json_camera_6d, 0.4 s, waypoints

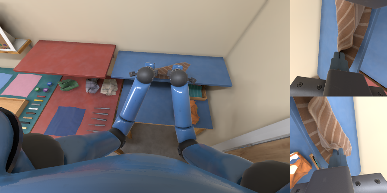R 179 -152 745, 14 -33 93, 12 -93 -34, 2. L 38 -162 752, 16 -31 94, -8 94 33, 2. Base. Camera 1755, 0 -52 -86
{"right": {"position": [0.179, -0.152, 0.745], "rotation": [-0.982, -0.160, 0.095, 0.119, -0.931, -0.345], "gripper": 0.002}, "left": {"position": [0.038, -0.162, 0.752], "rotation": [0.983, 0.130, -0.129, -0.081, 0.942, 0.327], "gripper": 0.002}, "base": [0.000, 0.000, 0.000]}

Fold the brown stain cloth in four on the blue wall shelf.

{"right": {"position": [0.122, -0.141, 0.744], "rotation": [-0.989, -0.125, 0.077, 0.093, -0.940, -0.329], "gripper": 0.000}, "left": {"position": [-0.016, -0.153, 0.752], "rotation": [0.989, 0.120, -0.086, -0.086, 0.941, 0.328], "gripper": 0.000}, "base": [0.000, 0.000, 0.000]}
